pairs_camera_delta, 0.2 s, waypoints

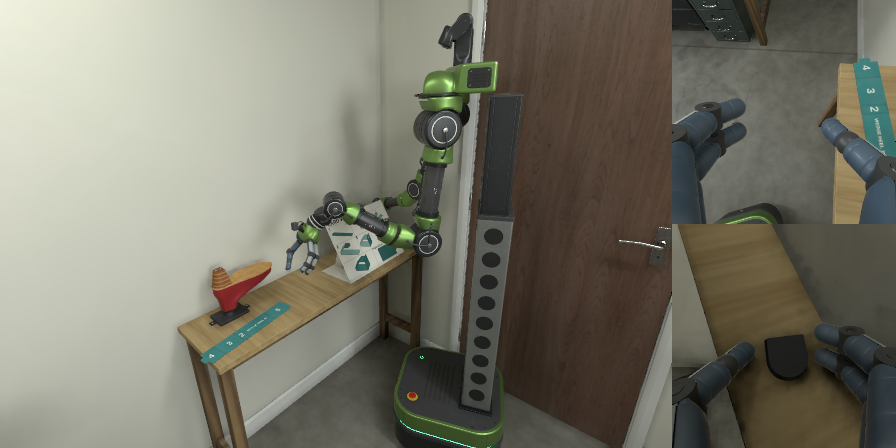R 136 98 1995, -64 77 8, -45 -45 77, 50, tips 0 -34 145, 12 33 146, -12 33 146. L -126 139 1150, -30 92 -26, -73 -5 68, 64, tips 0 41 146, 12 -40 146, -12 -40 147. Base. Camera 830, -6 -93 -36

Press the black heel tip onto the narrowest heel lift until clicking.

R: position x=+0 y=+2 z=+1 rotation rx=-0.6 ry=+0.2 rz=-0.5 grip=-10 thumb thumb_x=+0 thumb_y=+7 thumb_z=+0 index index_x=+0 index_y=-8 index_z=+0 middle middle_x=+0 middle_y=-8 middle_z=+0 | L: position x=+0 y=+0 z=+0 grip=+1 thumb thumb_x=+0 thumb_y=+1 thumb_z=+0 index index_x=+0 index_y=+0 index_z=+0 middle middle_x=+0 middle_y=-1 middle_z=+0 | base forward=+0 left=+0 turn_left=+0.0
